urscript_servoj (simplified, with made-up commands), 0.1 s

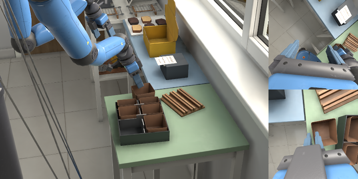R joints -43 26 52 -19 -69 56, 512 98 842, 32 -11 -94, -14 -99 7, 16. L joints 12 -7 125 0 -97 -166, 438 291 1006, 34 7 -94, 42 -90 8, 94. Torso joints 803. Base. Camera -137 -1320 1816, 34 77 -54, 91 -42 -3
right: servoj([-0.7552, 0.4518, 0.9003, -0.3299, -1.2003, 0.9782])
right: rq_move(212)
left: servoj([0.2068, -0.1302, 2.1768, -0.0016, -1.6926, -2.8945])
left: rq_move(0)
set_torso([0.803])
set_base([0.000, 0.000, 0.0000])

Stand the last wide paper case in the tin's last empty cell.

right: servoj([-0.7564, 0.4586, 0.8911, -0.3326, -1.2049, 0.9786])
right: rq_move(223)
set_base([0.000, 0.000, -0.0001])
